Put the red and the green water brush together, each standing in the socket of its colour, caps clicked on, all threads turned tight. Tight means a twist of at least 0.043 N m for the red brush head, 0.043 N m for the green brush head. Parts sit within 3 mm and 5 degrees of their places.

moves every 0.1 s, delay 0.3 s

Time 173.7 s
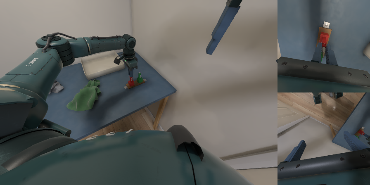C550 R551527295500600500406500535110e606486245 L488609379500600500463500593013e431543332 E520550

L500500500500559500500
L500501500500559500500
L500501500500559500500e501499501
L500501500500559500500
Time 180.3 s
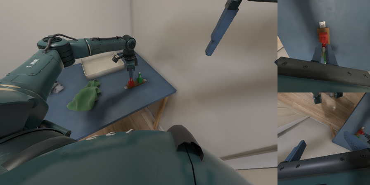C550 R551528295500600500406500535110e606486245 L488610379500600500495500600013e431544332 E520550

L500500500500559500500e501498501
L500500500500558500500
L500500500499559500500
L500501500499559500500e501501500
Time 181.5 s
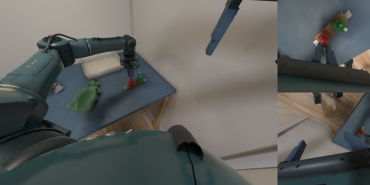C550 R551527295500600500406500535110e606486245 L488610379500600500589500455013e431543332 E520550

hold
L500500500500496501500
L500500500500477501500e501497500
L500500500500457500500
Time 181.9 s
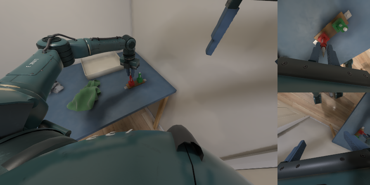C550 R551527295500600500406500535110e606486245 L488610379501600500589499455021e431543332 E520550

L500500501500447500500
L500500500500446500500e499499499
L500500500500446500500
L500500500500446500500
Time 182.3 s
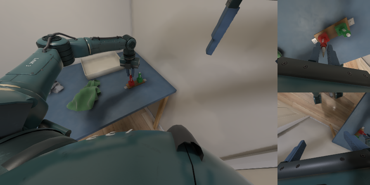C550 R551527295500600500406500535110e606486245 L488610379500600500597500477021e431543332 E520550

L500501500501446500500e499499500
L500500500501446500500
L500499500500445500500
L500500500500446500500e502499501
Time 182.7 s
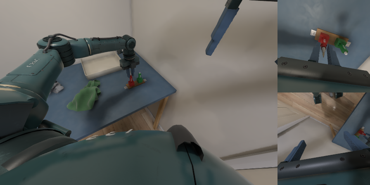C550 R551527295500600500406500535110e606486245 L488610379500600499577500564021e431544332 E520550

L500500500500446500500
L500500500500446500500
L500500500500445500500e500499500
L500500500500446500500
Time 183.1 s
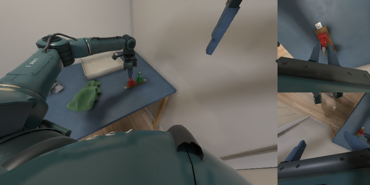C550 R551527295500600500406500535110e606486245 L488610379500600500505500600021e431543332 E520550

L500500500500446500500
L500500500500446500500
L500500500500445500500e500498500
L500500500500450500485
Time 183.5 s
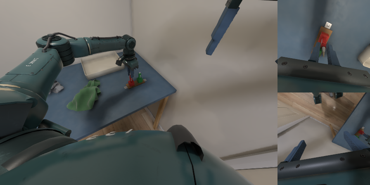C550 R551527295500600500406500535110e606486245 L488610379500600500430500572021e431543332 E520550

L500500500500469500500
L500500500500489500500
hold
L500500500500504500500
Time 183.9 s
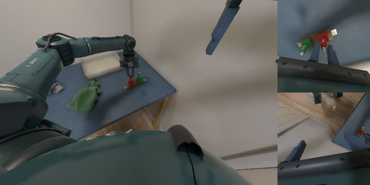C550 R551527295500600500406500535110e606486245 L488610379501600500400501500019e431543332 E520550

L500500500500524500500
L500500500500545500500e500498500
L500500500500555500500
L500500500500557500500
